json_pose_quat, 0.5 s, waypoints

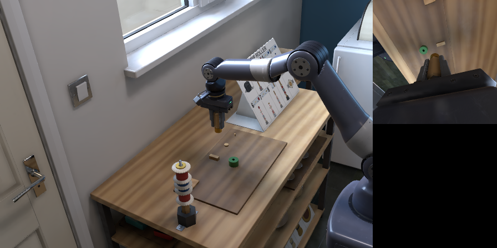R 639 -36 186, 0 -1 -100, 100 1 0, 24. Base. Camera -26 1044 984, 51 -68 -53, -83 -55 -9
{"arm": {"position": [0.639, -0.036, 0.186], "rotation": [0.006, 0.702, 0.712, -0.003], "gripper": 0.024}, "base": [0.000, 0.000, 0.000]}

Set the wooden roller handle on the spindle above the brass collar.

{"arm": {"position": [0.609, 0.134, 0.261], "rotation": [0.003, 0.518, 0.855, -0.002], "gripper": 0.000}}
